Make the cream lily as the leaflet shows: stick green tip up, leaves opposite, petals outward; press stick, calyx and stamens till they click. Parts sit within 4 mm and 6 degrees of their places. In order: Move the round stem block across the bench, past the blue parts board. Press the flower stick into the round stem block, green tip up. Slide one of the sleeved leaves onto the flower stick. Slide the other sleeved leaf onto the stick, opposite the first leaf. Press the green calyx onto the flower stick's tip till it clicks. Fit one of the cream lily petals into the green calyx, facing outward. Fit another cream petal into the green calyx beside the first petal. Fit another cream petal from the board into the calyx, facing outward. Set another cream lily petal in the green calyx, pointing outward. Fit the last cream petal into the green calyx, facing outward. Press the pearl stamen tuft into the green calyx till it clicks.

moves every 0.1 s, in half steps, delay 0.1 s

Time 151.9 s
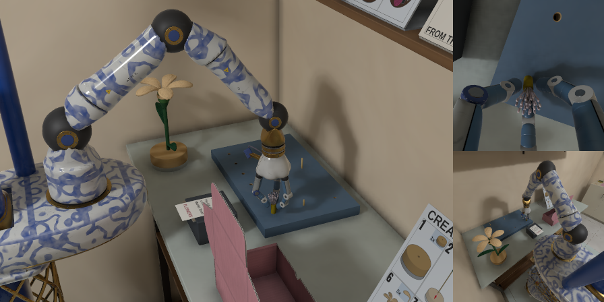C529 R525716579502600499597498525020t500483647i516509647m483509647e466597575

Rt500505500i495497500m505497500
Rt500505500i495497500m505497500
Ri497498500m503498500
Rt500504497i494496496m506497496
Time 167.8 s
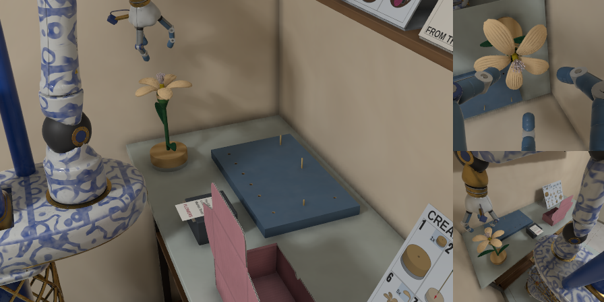C529 R442634663514594530536467587078t500453647i541524647m459524647e407565572

R484496462530500487500
R484496460528500488500
R486498460528500488500
R489498465527500490500
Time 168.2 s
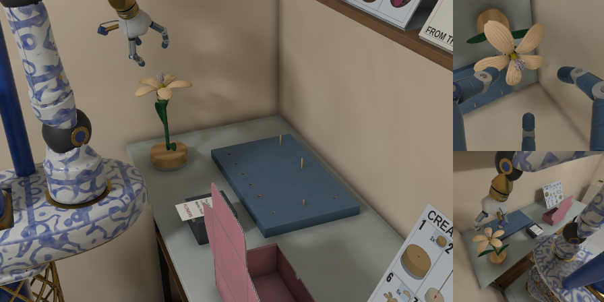C529 R439633656521584550532446578079t500452647i542524647m459524647e393565555

R491498479517500493500
R497500492
hold
hold
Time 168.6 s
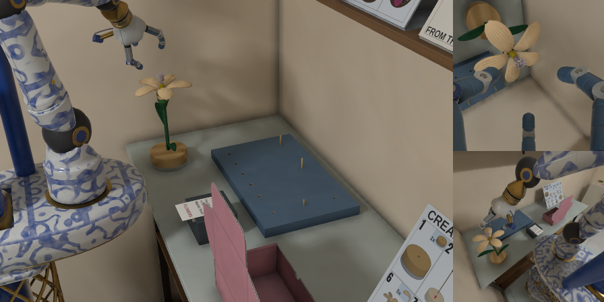C529 R438632652524577559529436571079t500452647i542524647m459524647e386567545

hold
hold
hold
hold
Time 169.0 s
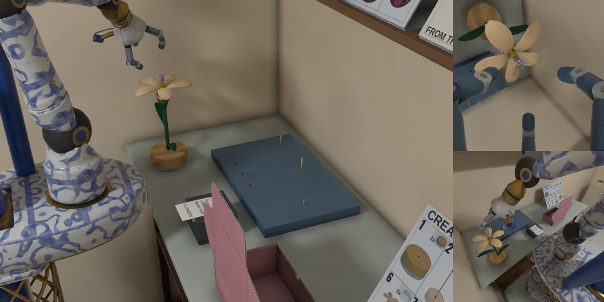C529 R438632652524577559530437572079t500452647i542524647m459524647e386567545

hold
hold
hold
hold
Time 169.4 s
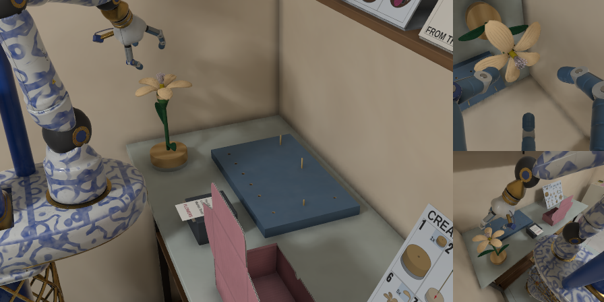C529 R438632652524577559530437572079t500452647i542524647m459524647e386567545

done
